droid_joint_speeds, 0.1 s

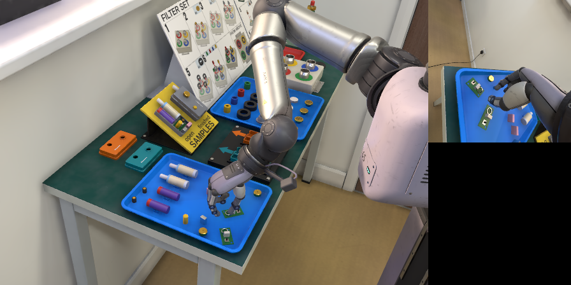R joints 107 37 56 139 -140 -66 100, 372 -5 47, 0 -1 -100, 95 31 0, 8, tips 13 25 104, 13 53 105, 5 37 62, -8 34 55. Torso joints 729. Base. Camera 378 635 697, 3 -80 -60, -100 -8 6

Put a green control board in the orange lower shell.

[-0.06, -0.25, 0.09, -0.07, 0.06, -0.19, 0.20, 0.88, 0.000, 0.000, 0.000, 0.000, 0.000, 0.000, 0.000, 0.000, 0.000, 0.000, 0.000, 0.000, 0.000, 0.000, 0.000, 0.00]
